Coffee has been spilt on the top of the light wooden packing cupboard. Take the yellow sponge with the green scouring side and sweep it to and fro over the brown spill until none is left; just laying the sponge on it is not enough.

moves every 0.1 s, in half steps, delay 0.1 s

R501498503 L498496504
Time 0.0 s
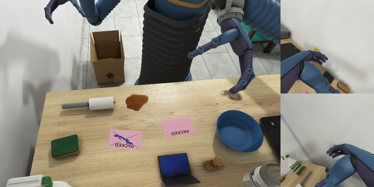C555 R426618433524535410404495472116t515473639i523611642m506611642r489611637e424702559 L549587331435538434424480562116t515527639i523389642m506389642r489388637e674611368

L486502503t500497501i500504500m500504500r500504500
R498496504 L466510499t500494502i500507500m500507500r500507500
L441522497t500491502i500510500m500510500r500510500
L420532495t500490501i500510500m500510500r500510500
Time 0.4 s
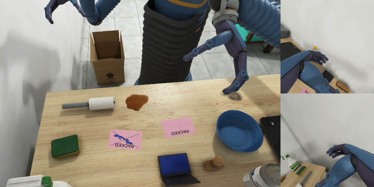C555 R426618434524535410404495472116t515473639i523611642m506611642r489611637e424702559 L542590330435538434424480562109t515521641i523397642m506396642r490396637e667614364

L407538494i500510500m500511500r500511500e411528465
L404540493t500495501i500505500m500505500r500505500
L404542491498500499500t499497502i500504500m500504500r500504500
L404546491499502497500t500496502i500501500m500501500
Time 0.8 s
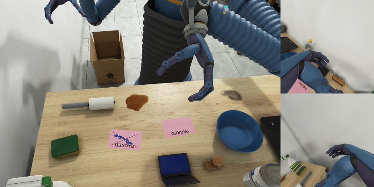C555 R426618433524535410404495472116t515473639i523611642m506611642r489611637e424701559 L522599327436538434424480562092t515513642i523406642m506406642r490405637e648620357

L405546489499506491500t500487503i500506500m500503500e416522483
R501496503 L406544487500512485500t500500501i500501500m500501500e426512486
L408544486501516481500t500501499i500501500e433510490
L409546484501518477500t500505497i500498500e432508491
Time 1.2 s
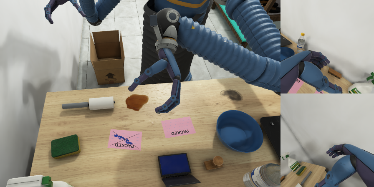C555 R426618434524535410404495472116t515473639i523611642m506611642r489611637e424701559 L499611323435547440428489569088t515511644i523409642m506408642r490406637e632623353

R501498503 L410550482502518475500t500498498e431506493
L411552480501520472500t500499498e431506495
L413552481501520470500e430504497
L415554480501520470500e429502499
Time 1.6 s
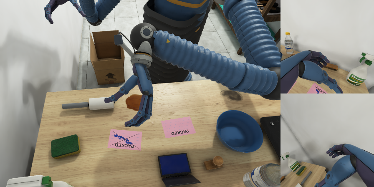C555 R426618434524535410404495472116t515473639i523611642m506611642r489611637e424702559 L483623319438559448436500577088t515510641i523408642m506408642r490406637e617624352

L416554478501520472500e433502500
L418560479501522472500e434504503
L420562478502520475500e433506505
L425560478501518477500e432506507
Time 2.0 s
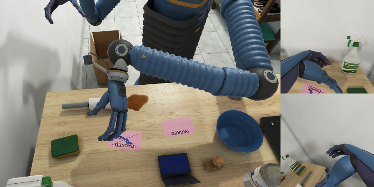C555 R426618434524535410404495472116t515473639i523611642m506611642r489611637e424701559 L465636314445572458449511586088t515510641i523408642m506408642r490406637e603624352

L437558480501514481500e439510507
L448548485502510486500
L462534487500508489500
L475522492
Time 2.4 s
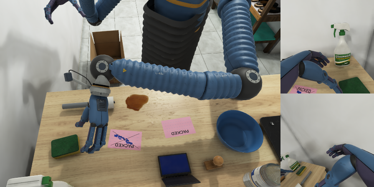C555 R426618434524535410404495472116t515473639i523611642m506611642r489611637e424702559 L453648311451579464458515590088t515510641i523408642m506408642r490406637e592626353

L489512495499502497500
hold
hold
hold
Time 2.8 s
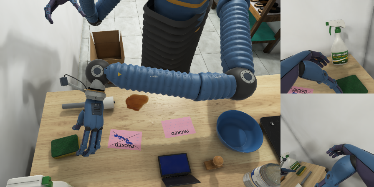C555 R426618434524535410404495472116t515473639i523611642m506611642r489611637e424702559 L451650310451580464460516590088t515510641i523408642m506408642r490406637e591626353

L502496501
hold
L504494502
L504492502
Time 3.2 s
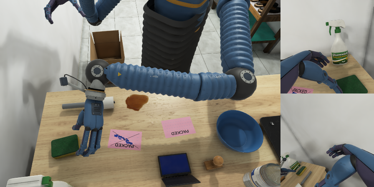C555 R426618434524535410404495472116t515473639i523611642m506611642r489611637e424702559 L451650310451580464459516590088t515510641i523408642m506408642r490406637e591626353

hold
hold
hold
L485502500
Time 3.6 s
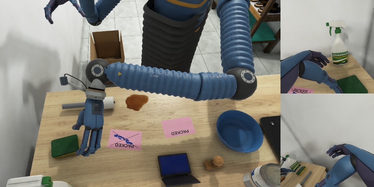C555 R426618434524535410404495472116t515473639i523611642m506611642r489611637e424702559 L452650310451580464459516590088t515510641i523408642m506408642r490406637e591626353

L463506500502500496500
L445514501503498493500e433498516
L437522500503498493500e421498519
L444534500503498493500e426506521
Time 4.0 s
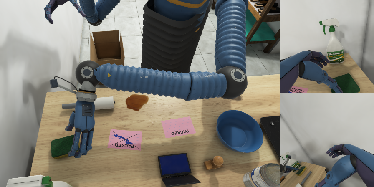C555 R426618434524535410404495472116t515473639i523611642m506611642r489611637e424702559 L440654309455583465459516590088t515510641i523408642m506408642r490406637e579626355

L456546501502498494500t500497500i500502500m500502500r500502500e441518521
L472544499t500496501m500501500r500503500e461522516
L487542499t500492502i500504500m500502500r500505500e478524512
L497534501t500497501i500502500m500503500r500502500
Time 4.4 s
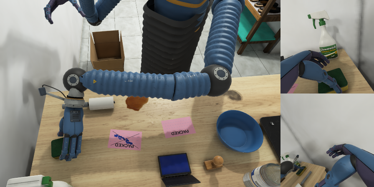C555 R426618434524535410404495472116t515473639i523611642m506611642r489611637e424702559 L434665309457584466459516590079t515504642i523411642m506409642r490411637e571629358

L502522501m500501500r500502500
L503512499t500495501i500504500m500503500r500505500
Lt500500499i500501500m500502500r500501500
hold
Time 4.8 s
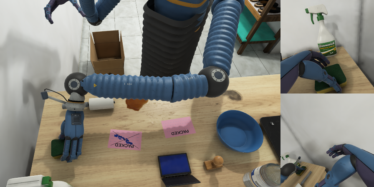C555 R426618434524535409404495472116t515473639i523611642m506611642r489611637e424701559 L434667309457584466459516590075t516503642i523413642m506412642r490414637e570631359

Lt499499500i500502500m500501500r500502500
Lt499495501i500506500m500505500r500506500
Lt499492501i500509500m500508500r500510500
Lt499489502i500510500m500510500r500510500
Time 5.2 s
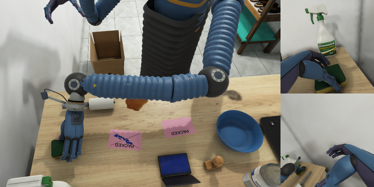C555 R426618434524535409404495472116t515473639i523611642m506611642r489611637e424701559 L434667309457584466459516590064t515498643i523420642m506419642r490420637e570631359

Lt499488501i500510500m500510500r500511500
Lt499488501i500510500m500511500r500506500
Lt500501500i500505500m500505500r500505500
Li500505500m500506500r500506500
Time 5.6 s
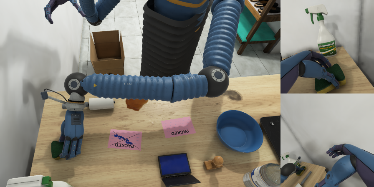C555 R426618434524535409404495472116t515473639i523611642m506611642r489611637e424701559 L434667309457584466459516590049t516492644i523428643m506428643r490426638e570631359

Lt499495500i500502499m500501499r500508500
Lt499487502i500504499m500502499
Lt499483502i499505498m500502499
Lr500503499
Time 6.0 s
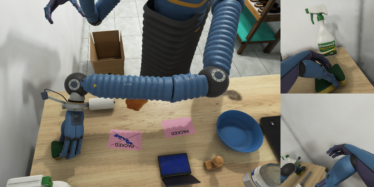C555 R426618434524535409404495472116t515473639i523611642m506611642r489611637e424701559 L434667309457584466459516590044t516489644i523431641m506429642r489430638e570631359

Lr500503499
Lt499489501i500504499m500503499
Li500505500
Lm500503499
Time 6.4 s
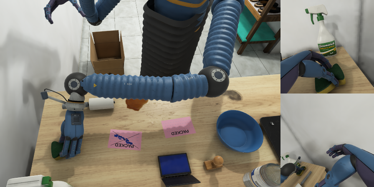C555 R426618434524535409404495472116t515473639i523611642m506611642r489611637e424701559 L434667309457584466459516590041t516487644i523433641m506430642r489430638e570631359

Lt499490501m500503500
L504496500t500489501i500504499m500504500
L516482492
L532464485i500504499
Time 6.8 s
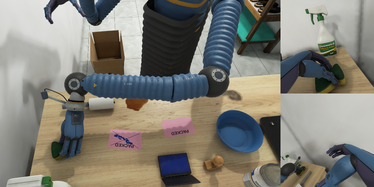C555 R426618434524535410404495472116t515473639i523611642m506611642r489611637e424702559 L436665308457584466459516590037t516485645i523435641m506432642r489431638e572631358

L557446482500502500500t499490501i499504499m500504499e547478481
L576436488500504500500t499492500m500503499e569472474
L593440500501508498500t499495500i500502500r500502499e589478474
L600452515501514498500t499497500i500501500m500502500e602486477
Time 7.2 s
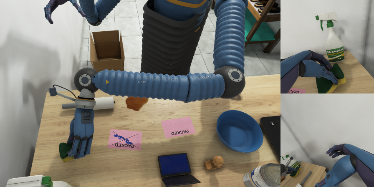C555 R426618434524535409404495472116t515473639i523611642m506611642r489611637e424702559 L450655307457584467462516591035t516484645i522436641m506433642r489431638e587626354

L602462525501516498500t499497500e614490482
L603472534501516498500t499497500i500501500r500501500e611492488
L603486545503516499500t499497500e611498494
L600492552503516499500t499498500i501500500e608500499
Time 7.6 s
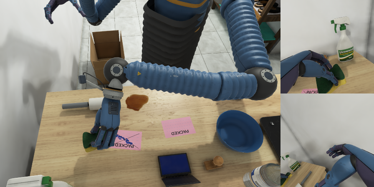C555 R426618434524535410404495472116t515473639i523611642m506611642r489611637e424702559 L471649315454584472473516595037t515485644i523435642m506433642r489431638e612623351

L596500557501516498500e604500504
L591512564501518498500m500501499e600502509
L584522569502518496500i499501500e594506513
L578530573502516496500t500498500e584510516
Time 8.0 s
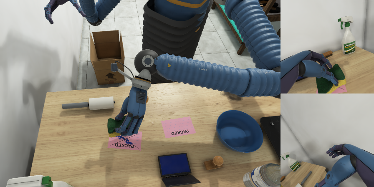C555 R426618434524535410404495472116t515473639i523611642m506611642r489611637e424702559 L490652328452585478484517597038t515486644i523434642m506432642r489430638e634623354

L564540576503514499500m500502500e571514516
L550550577503512499500e552518515
L530548569e528522510
L515548558e507522505
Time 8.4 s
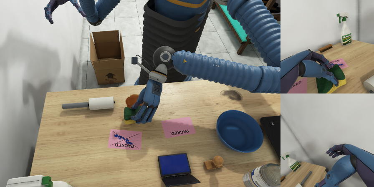C555 R426618434524535410404495472116t515473639i523611642m506611642r489611637e424702559 L500661344451585482492516598039t516487644i523434642m506432643r489430638e646627357

L504540543
L499526528
L499514517r500501499
Lt498498500
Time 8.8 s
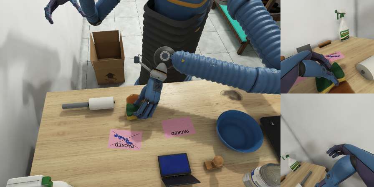C555 R426618433524535410404495472116t515473639i523611642m506611642r489611637e424702559 L501667350451585482492516598039t517486644i523432643m506431643r489429638e646629358

Lr500501499
Lr500501500
L500502504
L508502512r500501500
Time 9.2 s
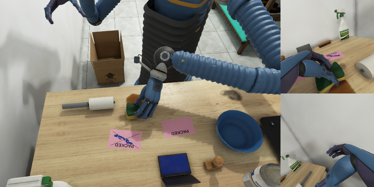C555 R426618434524535410404495472116t515473639i523611642m506611642r489611637e424702559 L501667350451585482492516598040t517486644i523432643m506431643r489427638e646629358

L516502524
L515502547
L510502569r500501499
L506502580e476510495
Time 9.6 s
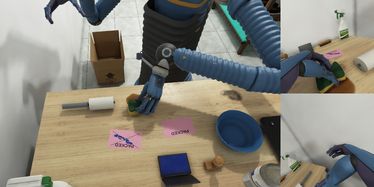C555 R426618434524535410404495472116t515473639i523611642m506611642r489611637e424702559 L503667359451585482492516598040t517486644i523432643m506431643r489427638e646631358

L506502578
L504502562r501500500
L502502542
L497500512
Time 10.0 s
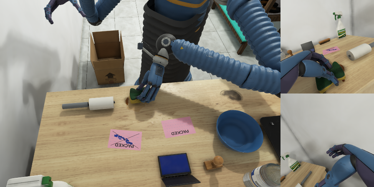C555 R426618434524535410404495472116t515473639i523611642m506611642r489611637e424702559 L504668371451585482492516598040t517486644i523432643m506430643r490425638e642633357

L492502484
L487502453r499501500
L482502434t498494500i500504499e509490499
L480502423t499489501i500505499m500504499r500501500e507486499
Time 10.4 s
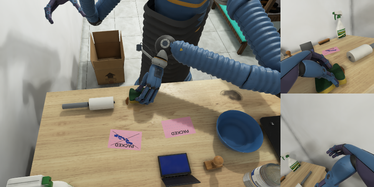C555 R426618434524535410404495472116t515473639i523611642m506611642r489611637e424702559 L501668361451586483493515599041t516488644i523434642m506432643r489426638e643631357

L482500423t499485501i500507498m500505498r500502500
L487500436
L492502458t499488501i499504499m500503499
L494502489t499492501i499501500m500502500r500501500
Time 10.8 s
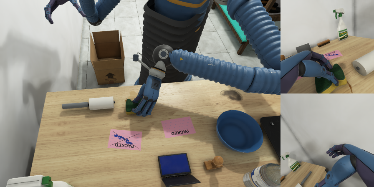C555 R426618434524535410404495472116t515473639i523611642m506611642r489611637e424702559 L499667351451586483493515599036t516486644i523437641m506434641r489427638e644630357

L497502518t499494500m500501500
L495502548t499495500i500501500
L493502569i500501500e466512494
L492502581t498499500e462512493
